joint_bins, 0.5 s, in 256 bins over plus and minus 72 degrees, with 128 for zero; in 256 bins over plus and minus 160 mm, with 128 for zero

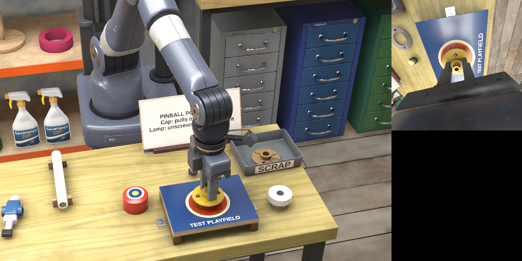R joints -16 42 67 0 71 -85, 570 144 76, 0 0 -100, 98 19 0, 27. Torso joints 416. Camera 1597 -119 1036, -78 18 -60, 21 98 2

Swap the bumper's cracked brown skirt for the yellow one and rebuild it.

128 130 129 128 125 128 44 128
